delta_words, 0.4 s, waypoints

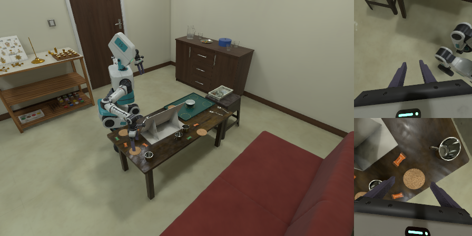R -322 1167 1214, 1 100 0, -2 0 -100, 125. L -410 1026 2328, 24 96 -10, -38 0 -92, 45. Base. Camera 1245, 1 59 81, 100 -2 0

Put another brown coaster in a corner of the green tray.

R left 9 down 66 near 7 tipaway 0 L right 0 tipaway 0 B500500500
